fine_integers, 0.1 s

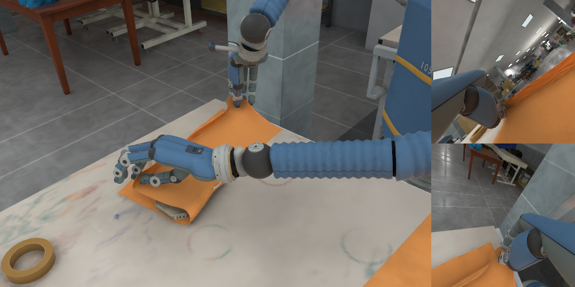R 730 -135 65, 10 7 -99, -19 -98 -9, 0, tips 27 74 196, 37 93 200, 7 88 198, -22 83 193. L 1060 198 55, 66 -18 -73, -64 39 -67, 10, tips 34 -87 187, 38 -109 202, 7 -138 199, -22 -139 194. Camera 1019 1027 737, -14 -81 -58, -98 21 -6
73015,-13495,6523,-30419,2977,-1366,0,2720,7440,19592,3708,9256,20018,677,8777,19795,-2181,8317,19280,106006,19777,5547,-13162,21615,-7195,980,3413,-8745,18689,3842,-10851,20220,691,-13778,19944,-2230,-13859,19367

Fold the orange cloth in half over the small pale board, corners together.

73809,-14387,5085,-30328,4637,-1234,5,2959,9619,18659,3611,7533,19397,730,8301,19556,-2181,8242,19275,106553,19075,4305,-13266,21462,-7217,0,3492,-9114,18493,3821,-9702,19931,694,-13788,19943,-2239,-13819,19367
